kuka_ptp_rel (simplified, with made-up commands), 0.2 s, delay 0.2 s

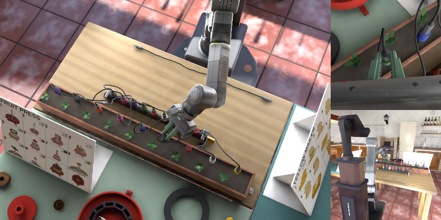R joints -14 29 78 -44 50 71, 691 -12 146, 57 -40 -72, -57 -82 1, 14. Torso joints 216. Base. Camera 1107 189 1519, -34 -16 -92, -36 93 -3

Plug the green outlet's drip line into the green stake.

PTP_REL {A1 -0.20, A2 -0.23, A3 0.06, A4 0.04, A5 0.26, A6 0.02}
GRIP(24.5)
